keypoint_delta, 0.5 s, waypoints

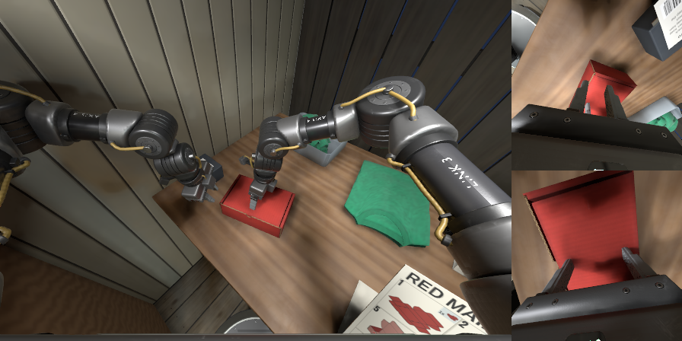R 11 576 402, -12 99 7, 42 -1 91, 89. L -142 513 367, 22 95 21, 18 -26 95, 30. Base. Head 0 48. Camera 665, 0 74 68, 100 0 0

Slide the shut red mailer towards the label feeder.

R502506568481499507519502496 L500500502501501500501501500 B500500500
